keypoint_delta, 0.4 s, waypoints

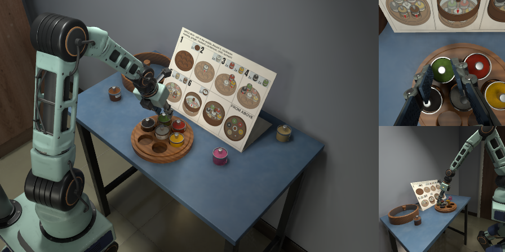R -93 967 1040, 19 90 38, 89 0 -45, 36. Base. Camera 1053, 0 71 71, 100 0 0

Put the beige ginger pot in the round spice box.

R534461477500500501500500500 B500500500
